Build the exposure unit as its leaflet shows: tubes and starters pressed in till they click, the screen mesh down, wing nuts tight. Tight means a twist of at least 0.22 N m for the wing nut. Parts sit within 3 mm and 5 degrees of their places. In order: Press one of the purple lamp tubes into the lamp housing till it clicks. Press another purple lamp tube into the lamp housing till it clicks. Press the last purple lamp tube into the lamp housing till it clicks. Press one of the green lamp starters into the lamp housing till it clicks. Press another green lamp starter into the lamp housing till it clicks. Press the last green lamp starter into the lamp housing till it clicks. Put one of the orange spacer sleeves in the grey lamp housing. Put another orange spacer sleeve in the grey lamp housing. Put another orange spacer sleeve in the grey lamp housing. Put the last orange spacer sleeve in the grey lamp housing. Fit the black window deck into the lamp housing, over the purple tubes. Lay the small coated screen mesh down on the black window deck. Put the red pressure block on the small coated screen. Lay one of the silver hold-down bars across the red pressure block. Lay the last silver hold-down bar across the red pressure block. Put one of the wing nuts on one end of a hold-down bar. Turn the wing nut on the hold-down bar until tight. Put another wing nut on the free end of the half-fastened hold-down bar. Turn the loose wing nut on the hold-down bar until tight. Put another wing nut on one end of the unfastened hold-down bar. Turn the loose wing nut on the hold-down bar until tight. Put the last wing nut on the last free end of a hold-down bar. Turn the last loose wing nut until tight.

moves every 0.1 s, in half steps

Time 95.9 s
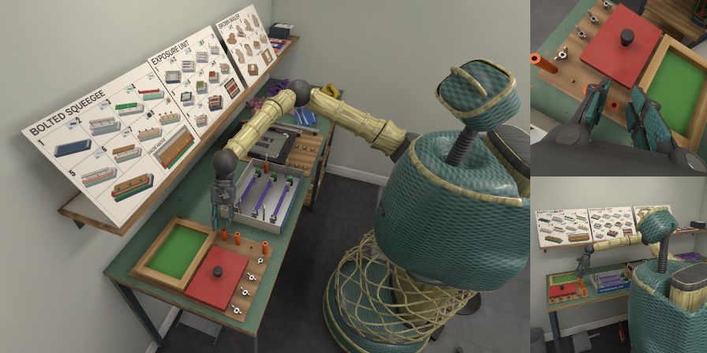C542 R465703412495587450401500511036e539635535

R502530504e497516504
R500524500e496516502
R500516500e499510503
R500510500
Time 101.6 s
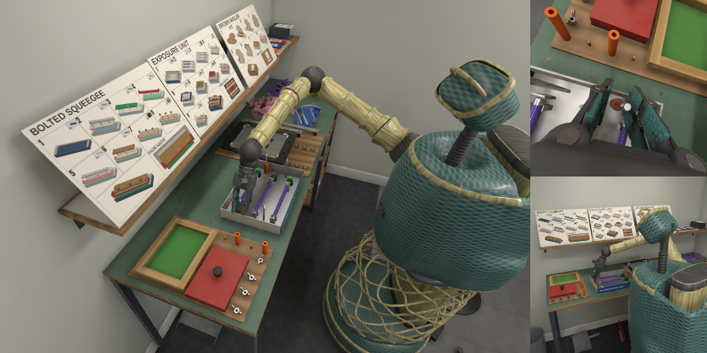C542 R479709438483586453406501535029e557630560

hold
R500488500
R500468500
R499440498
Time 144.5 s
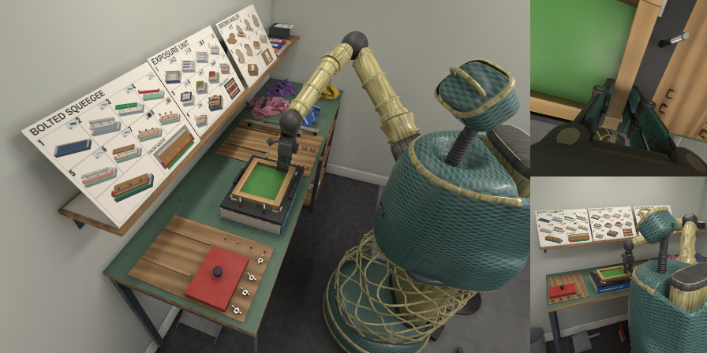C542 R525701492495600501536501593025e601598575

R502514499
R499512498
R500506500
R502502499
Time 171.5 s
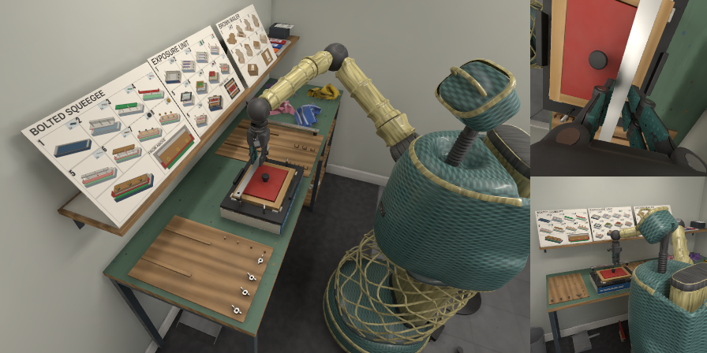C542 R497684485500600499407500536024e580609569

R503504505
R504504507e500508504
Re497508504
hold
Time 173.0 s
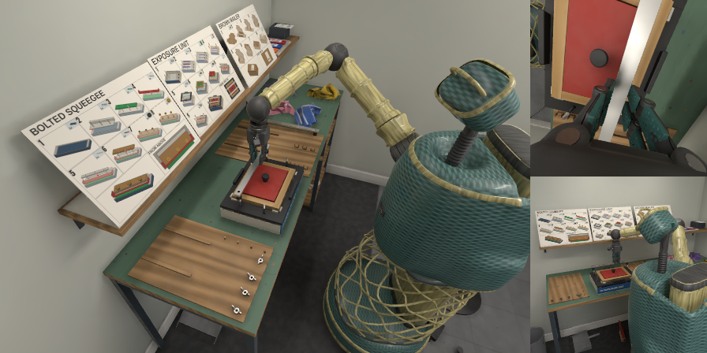C542 R497683485500600499407500536024e581609570

hold
R502496499
hold
hold
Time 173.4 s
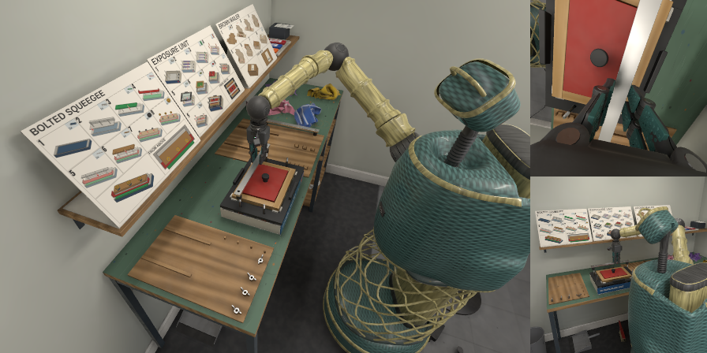C542 R497682485500600500407500536024e581608569

hold
R501506497
R501514497
R501516497
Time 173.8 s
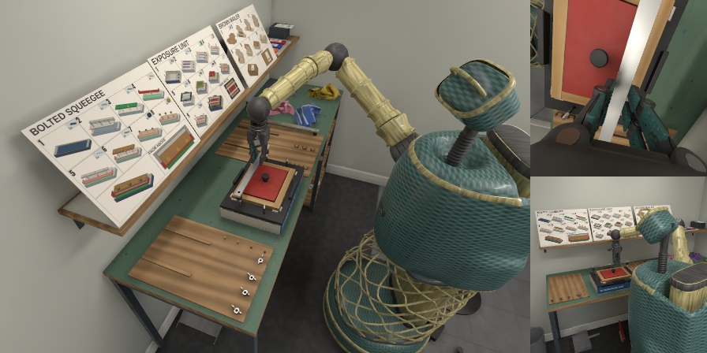C542 R497684485500600500407500536024e580609569

R499514498e495512503
R500518500
R500522500
R500524500
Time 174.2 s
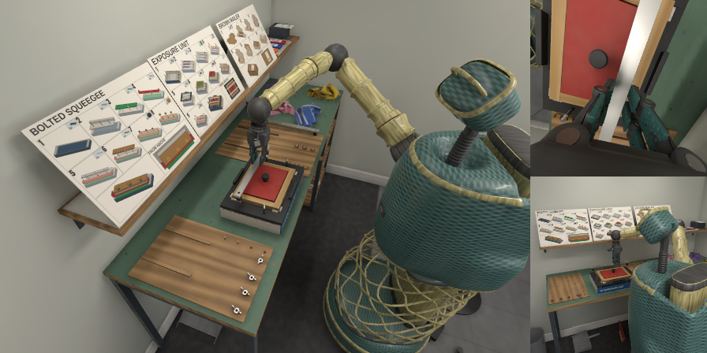C542 R497684485499600499407500536024e580610570

hold
hold
R500514500
R500506500
R499504498
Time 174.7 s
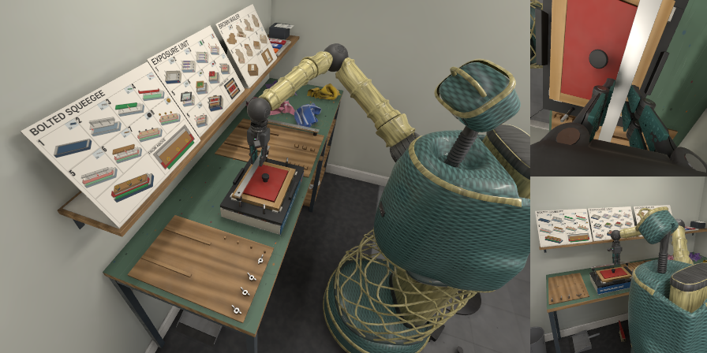C542 R497684485500600499407500536024e580610570

R498504496
R497504495
hold
R500506500
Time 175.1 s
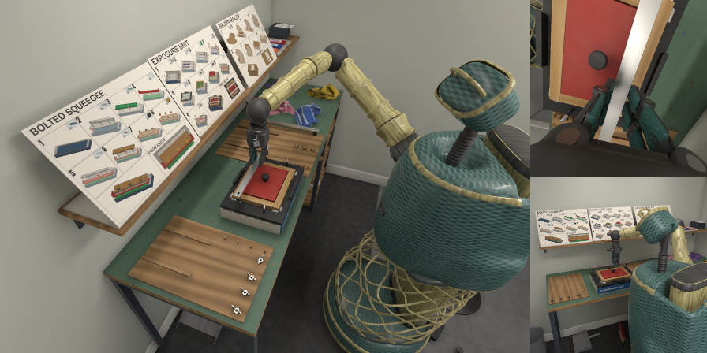C542 R496684484500600499407500536024e580609569

R500508500
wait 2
R501506502
R502504504
R504504507
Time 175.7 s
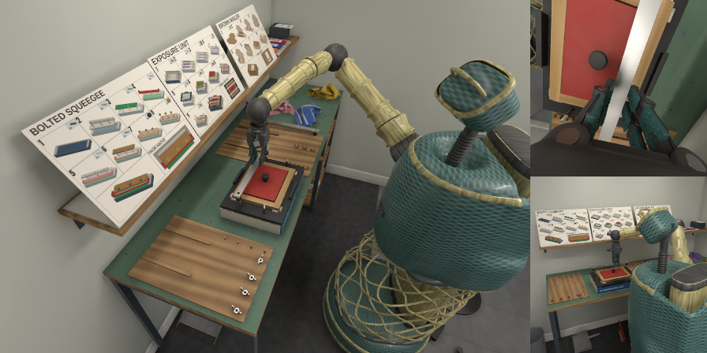C542 R497684485500600499407500536024e580609569

R504504507
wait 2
R500506500
R500508500
hold
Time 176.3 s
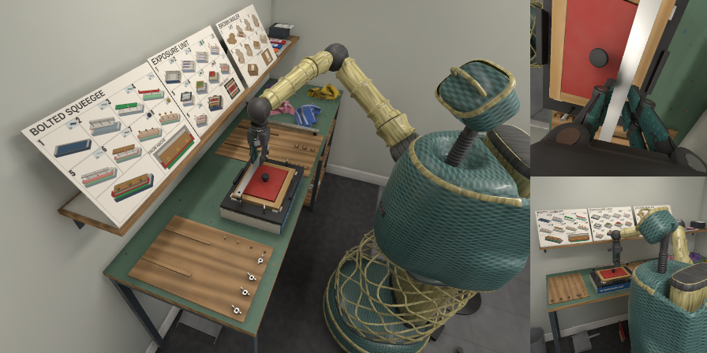C542 R497684485500600499407500536024e581609570

hold
R500502500
R499498498
R499492498
R498488496
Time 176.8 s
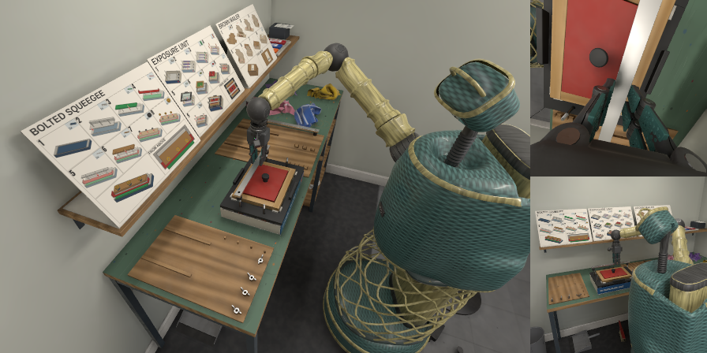C542 R497684485500600500407501536024e581609570

R500488496
R501492497
hold
R500496500
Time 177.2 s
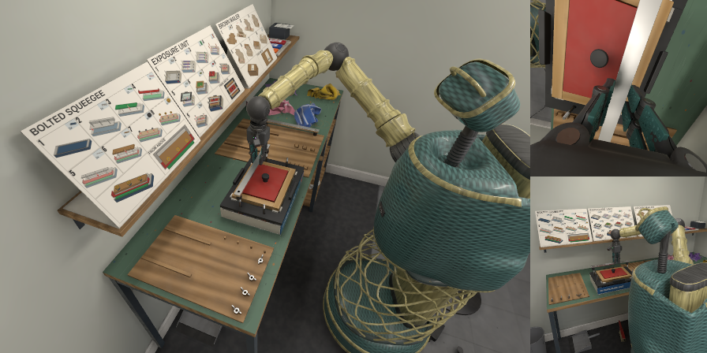C542 R497683485500600500407500536024e581608569

hold
hold
hold
R500506500e496510504
R502512499
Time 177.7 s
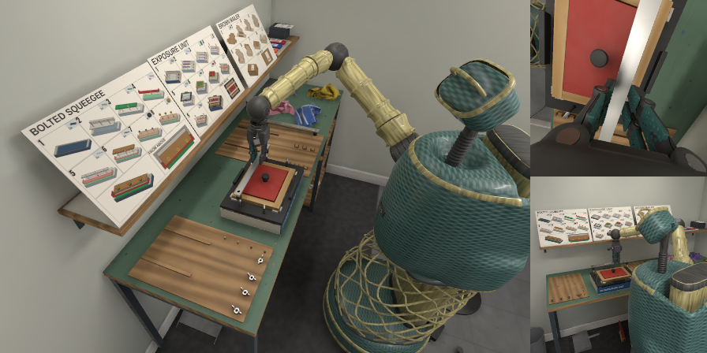C542 R497683485500600500407500536024e580609569

R502516499498498501500
R501514497
R500516500
R500522500
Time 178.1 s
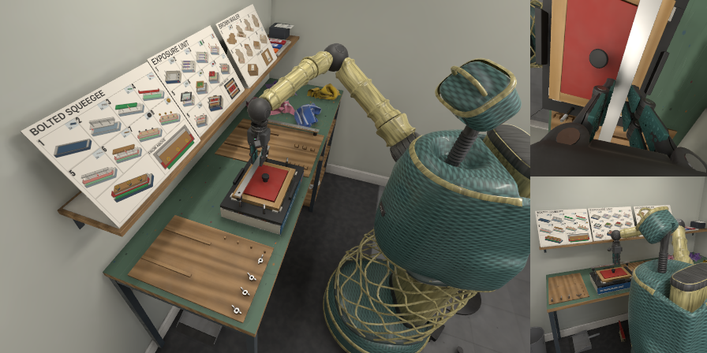C542 R497684485499600499407500536024e580609570

hold
hold
R500514500
R499506498
R498504496
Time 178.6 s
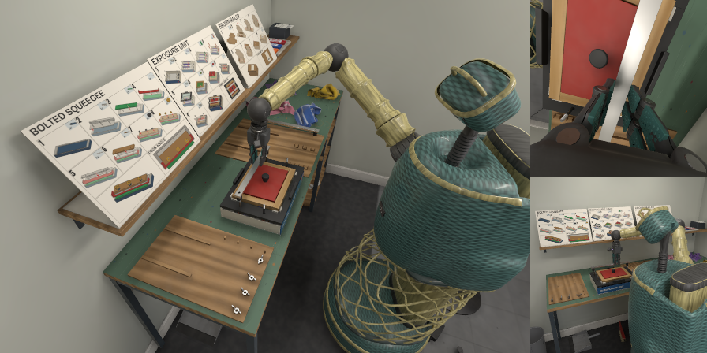C542 R497684485500600499407500536024e580609570

R497504495
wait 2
R500506500
R500508500
hold
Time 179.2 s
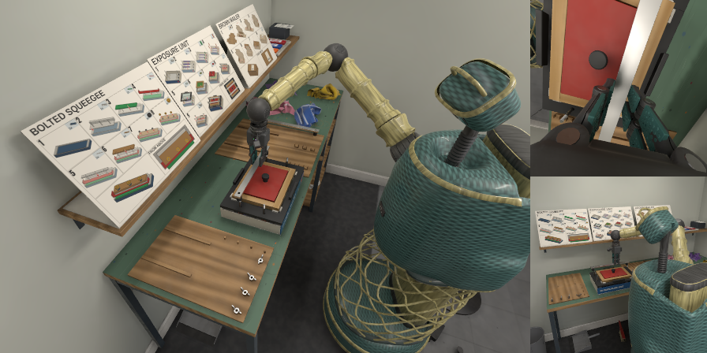C542 R497684485500600499406500535024e580609570

hold
R501506502
R502504504
R503504505
R504504507
hold
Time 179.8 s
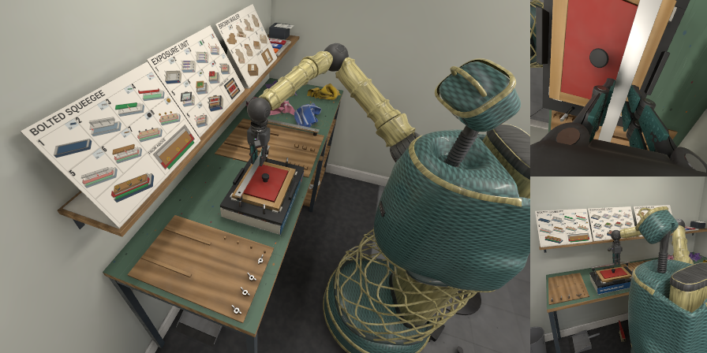C542 R497684485500600499406500535024e581609570

hold
R500506500
R500508500
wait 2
R501502502
R499498503
R500496504502502499500
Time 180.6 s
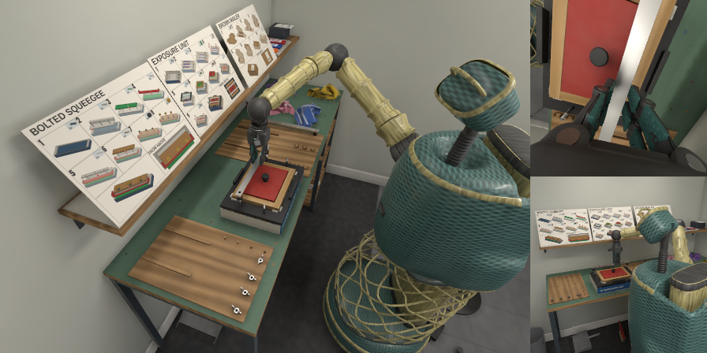C542 R497684486500600499406500535024e581609570

R501494506e500502500
R502494504502500499500e499506503
R501496502e500502500
Re500500500
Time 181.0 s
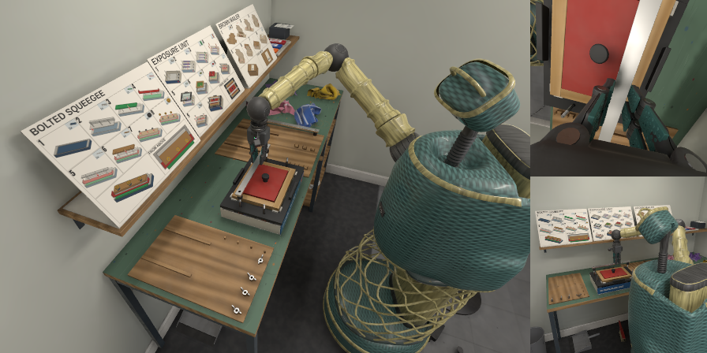C542 R497684487501600500407501536024e581610570

hold
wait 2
R502502499
R502504499498500501500
R502508499
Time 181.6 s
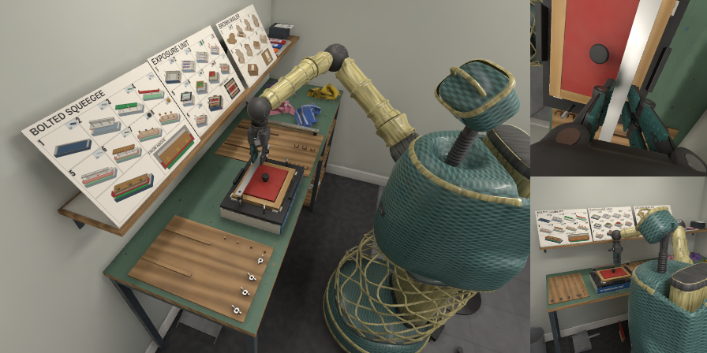C542 R497685487501600500407501536024e581610571

R501512497
R501512497
R500510500
R500504500
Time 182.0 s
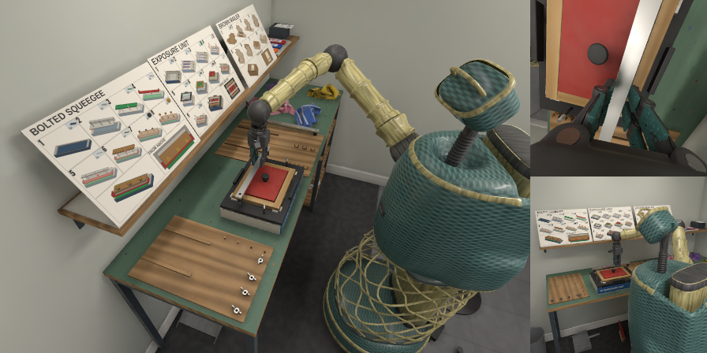C542 R497688487501600500407501536024e580611571

hold
hold
R501512497
R502528499
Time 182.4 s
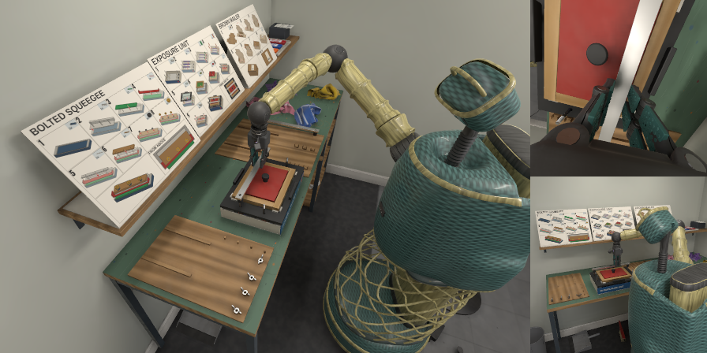C542 R497690487501600500407501536024e580611571

R500538500
R500536500e491518504
R502526499e494516505
R502516499
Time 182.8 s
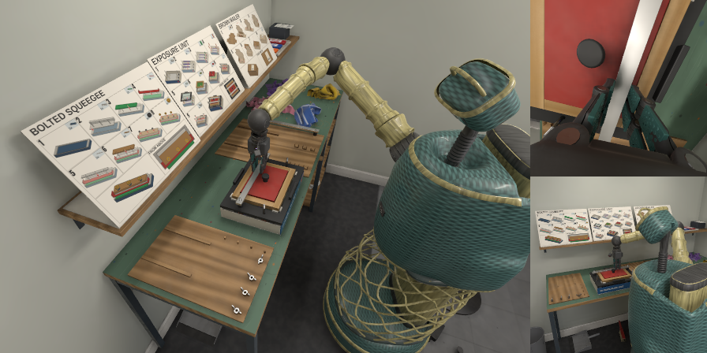C542 R497697487501600499407501536024e578614572

R502506499
hold
hold
R500500500
R500500500500500500510
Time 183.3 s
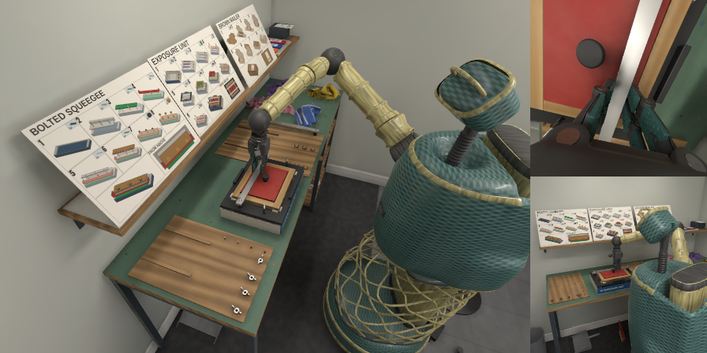C542 R497697487500600499407501536024e578614572

R500500500500500500508
hold
hold
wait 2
R502476499
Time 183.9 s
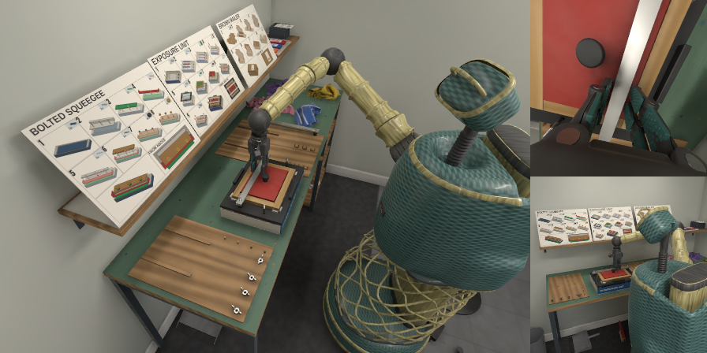C542 R497697487500600499407501536032e578614572

R503450501
R510428515500508500500e529480510
R519422538500516500506e545484522
R533450566500528500500e563496540
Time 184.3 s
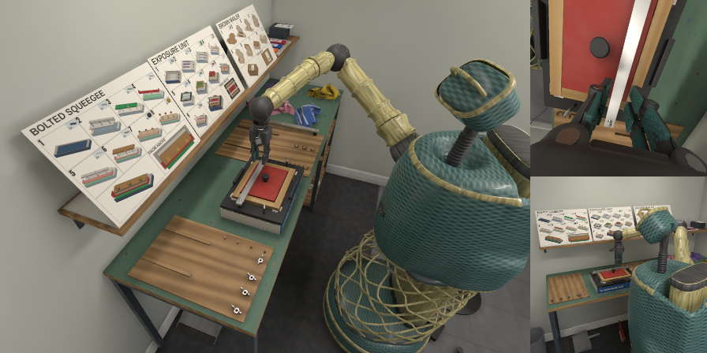C542 R500683491500600499409500541034e585610574

R544486588502536499500e574514555
R548510597502540499500e579528559
R548518597502542499500e579534559
R548520597501542497500e579540556
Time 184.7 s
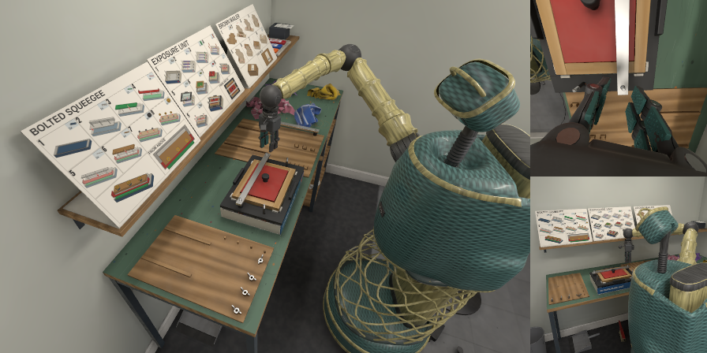C542 R510683511500600500425500566038e602616587

R547522595501540497500e581546556
R548522597502540499500e581552551
R548522597502542499500e582558548
R550522596502542499500
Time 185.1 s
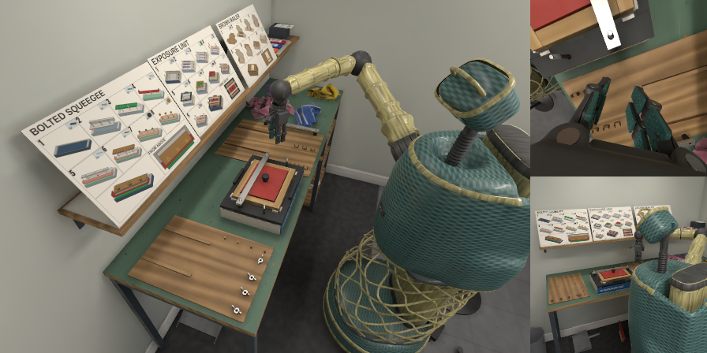C542 R520688533500600499449501586038e621627599

R548522597502540499500
R548522597502540499500
R548522597502542499500
R548522597502542499500
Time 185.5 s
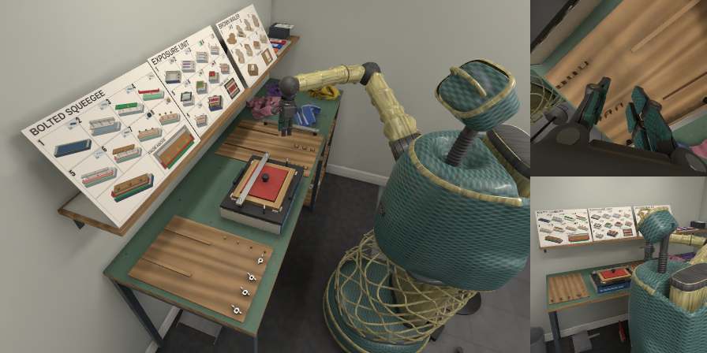C542 R531692554499600499478501598038e639644606

R548520597504540498500
R549520594503540496500
R549522594501542497500
R548522597502542499500
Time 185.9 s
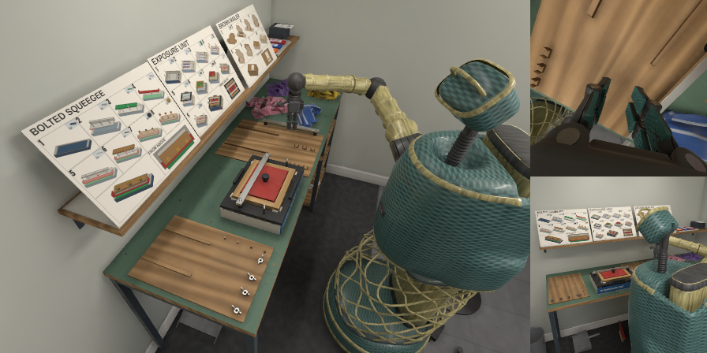C542 R542697575500600499509501600038e654666610

R547522595504540498500e553580498
R544520588504532498500e544564494
R541518582504526498500e541552493
R531510558502514499500e533530495
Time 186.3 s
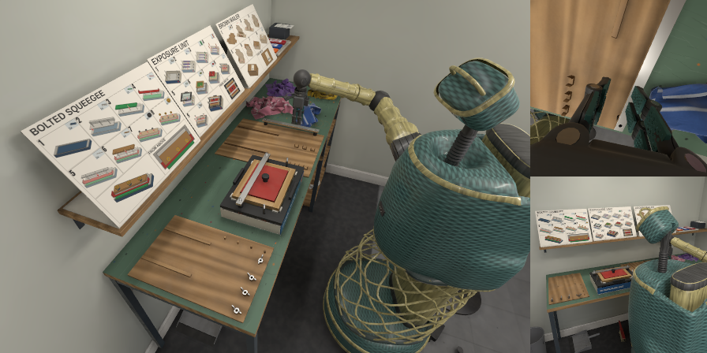C542 R551702595499600499533501594038e664682608

R521506537e521514496
R513504522
R508500512
R504498504
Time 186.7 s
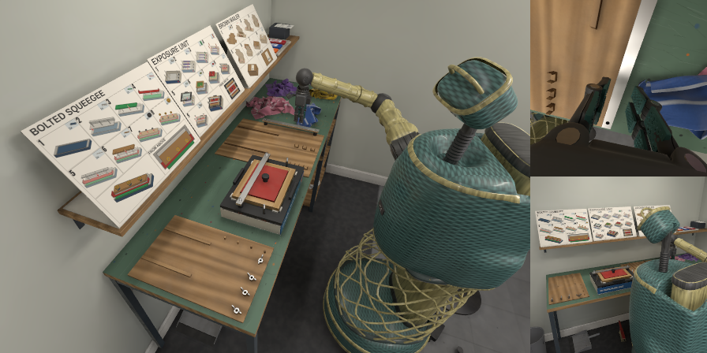C542 R554703602500600499534501594038e667685608

R503498501
R502500499
R502500499
hold
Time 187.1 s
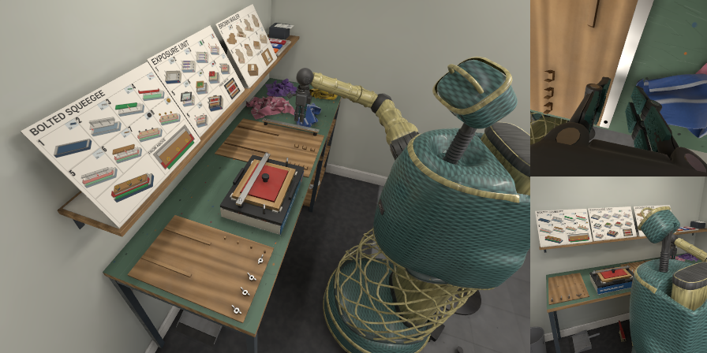C542 R555703603500600500534500594038e668685608

hold
hold
hold
hold
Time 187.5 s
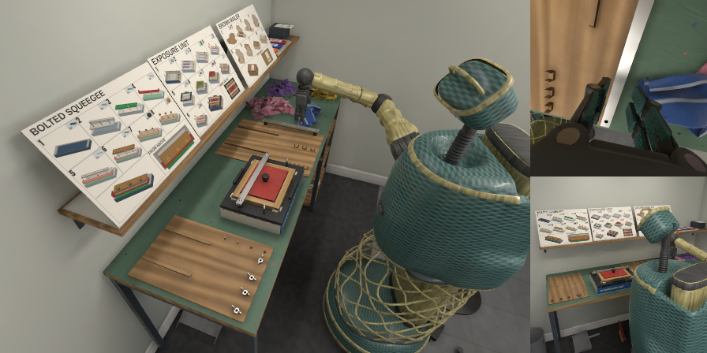C542 R555703602500600500534500594038e668685608

hold
R499504503
R500506504
hold
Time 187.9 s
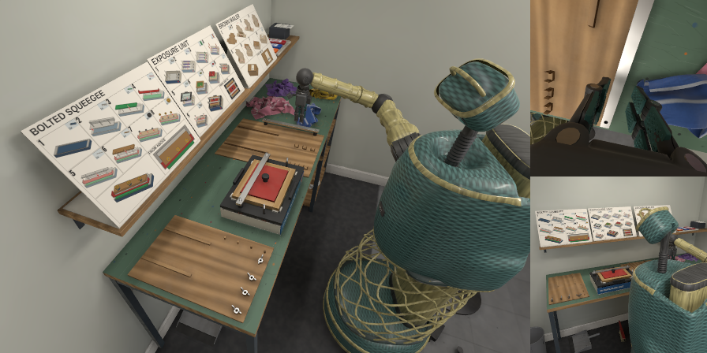C542 R555703603500600500535500594038e668686608

hold
hold
hold
R482504504
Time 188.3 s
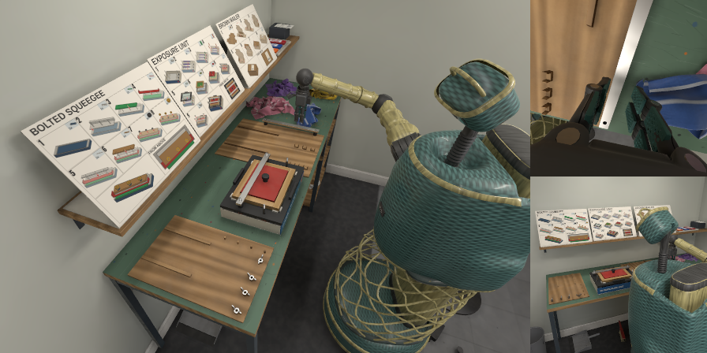C542 R555704603500600500534500594038e668686608

R461512511
R441520516
R431522519
R434522520
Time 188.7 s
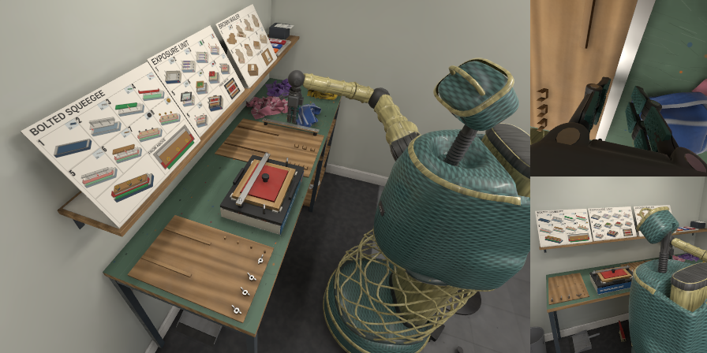C542 R543708608501600499535500594038e660676609

R439520517
R457518508
R474518502
R490516498
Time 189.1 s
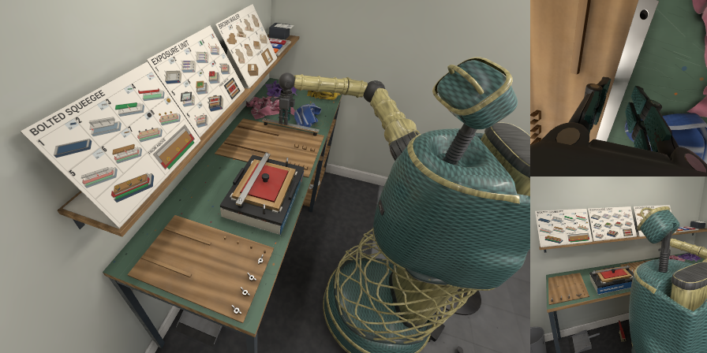C542 R534713611501600499535500594038e653667610

R498514496501502502500
R501512497
R501508497
hold
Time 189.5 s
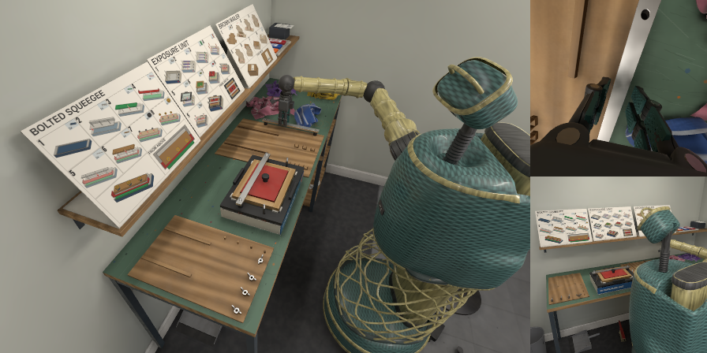C542 R533716611500600500535500594038e653668610

R499502498
R499502498500500500462
hold
hold
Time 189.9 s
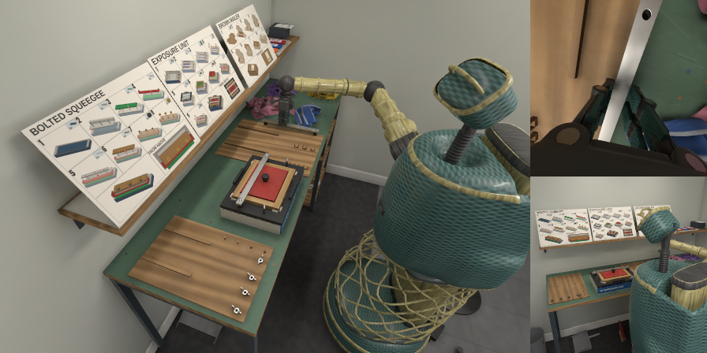C542 R533716611500600500535500594024e653668610

hold
hold
hold
hold
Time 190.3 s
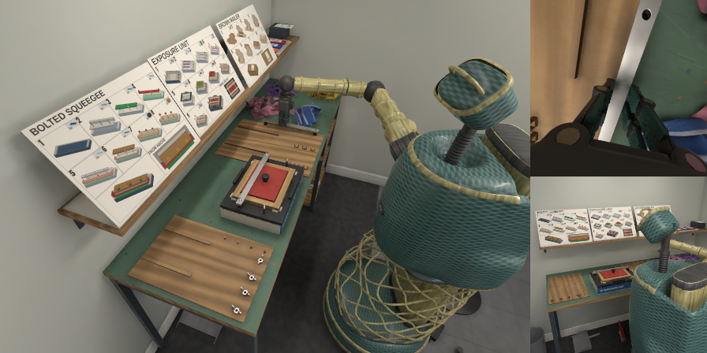C542 R533716611500600500536500593024e653668610

hold
R501500497
hold
hold
R501478497
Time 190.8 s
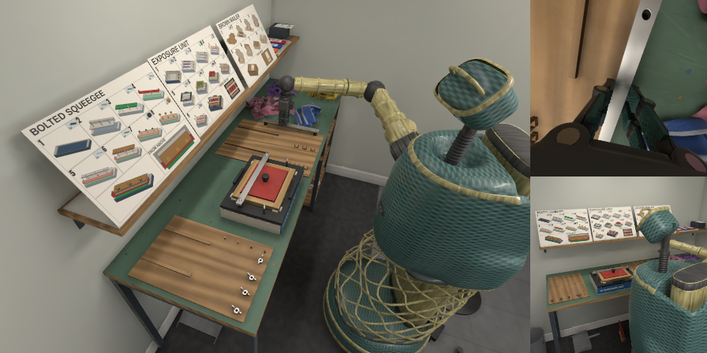C542 R533716611500600500536500593024e653668610

R501452497
R498424487502496499500
R496404475502494499500
R493404450500488500500
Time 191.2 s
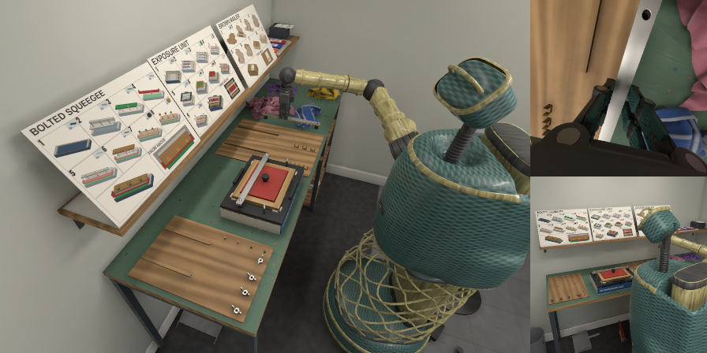C542 R533702609500600500533500594024e651664610

R489416425499480498500
R487440406501476497500
R485460394502472499500
R484472387500470500500
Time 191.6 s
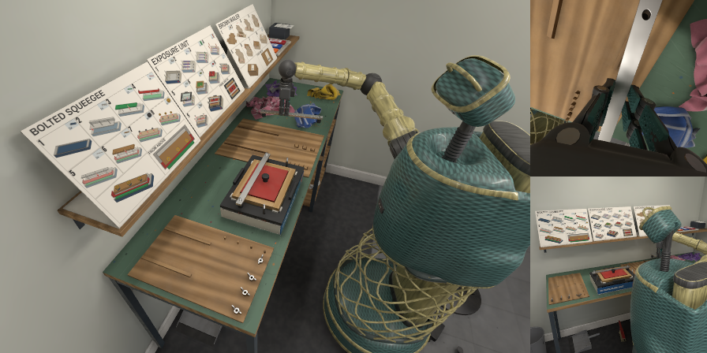C542 R531689592500600501516499599024e645656609

R484478387497470499500
R486484391497470499500
R486488395497470499500
R485488398497470499500
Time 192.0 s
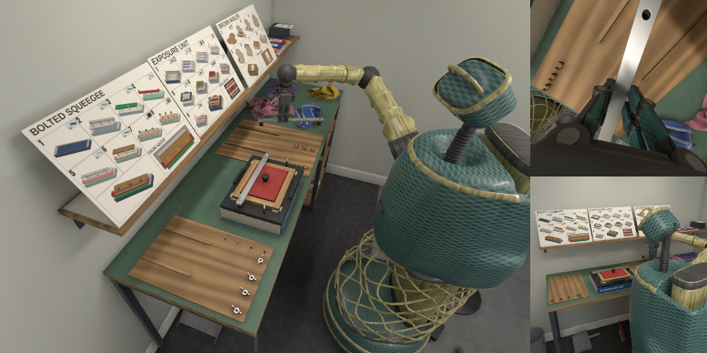C542 R528684567500600501493499600024e638646607

R486488400497470499500
R488490403497470499500e460466487
R488490408497470499500e454462483
R486490404497468499500e448452477
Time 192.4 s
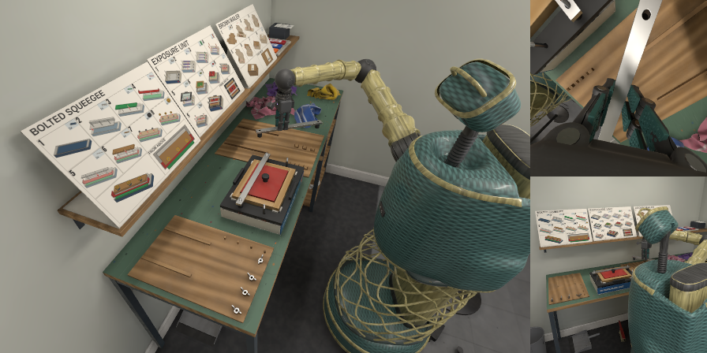C542 R525681544500600500471500596024e628636603

R484484396498468501500e444450472
R485482389500470500500e442448469
R486482391499470498500e441452467
R487484393497470499500e438454461
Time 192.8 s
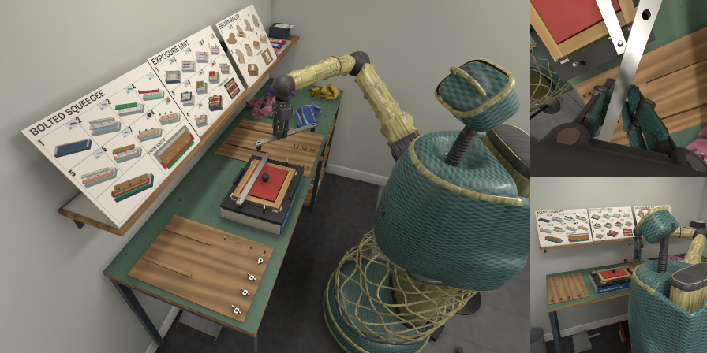C542 R521678521500600501449500586024e615625596

R487486397497470499500e437454458
R487484397498470501500e434456452
R484484392500470500500e432456449
R486482391500470500500e432458444
